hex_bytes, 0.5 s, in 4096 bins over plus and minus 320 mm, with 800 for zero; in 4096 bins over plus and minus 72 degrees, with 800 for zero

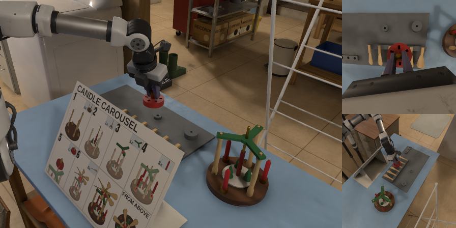R -33 478 826, 17 93 31, 87 1 -50, 16. Base. Camera 685, 3 56 83, 100 -5 0

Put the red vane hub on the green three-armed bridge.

836B40738777802966FF3800800800
